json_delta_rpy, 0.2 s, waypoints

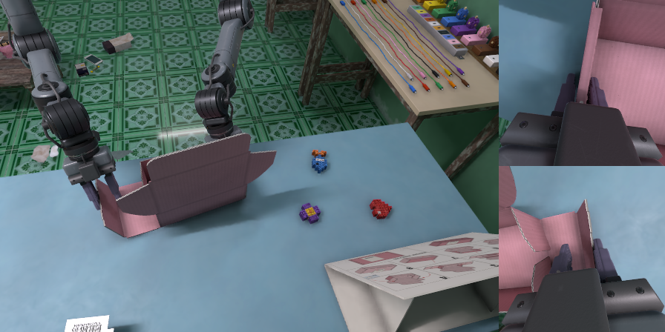R 534 -224 76, 45 3 -89, -8 -99 -7, 36. L 560 105 24, 45 10 -89, -8 -98 -16, 22. Base. Camera 1027 -154 748, -51 33 -79, 48 88 6

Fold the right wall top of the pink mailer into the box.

{"right": {"position": {"x": -1.9, "y": 1.3, "z": -0.4}, "rotation": {"roll": 0.0, "pitch": 0.1, "yaw": 0.2}, "grip": 0.32}, "left": {"position": {"x": -4.4, "y": -0.1, "z": -13.2}, "rotation": {"roll": 1.0, "pitch": -1.9, "yaw": 0.4}, "grip": 0.23}, "base": {"forward": 0.0, "left": -0.2, "turn_left": 0.0}}
